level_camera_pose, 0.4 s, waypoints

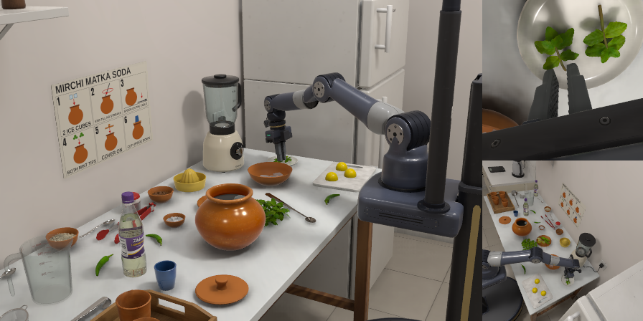R 144 780 2240, 11 99 -12, 71 1 71, 13. Base. Camera 817, -1 33 94, 100 3 0
R536695810511599488571501571013 B500500500

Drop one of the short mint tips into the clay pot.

R538700809512598487571500571013
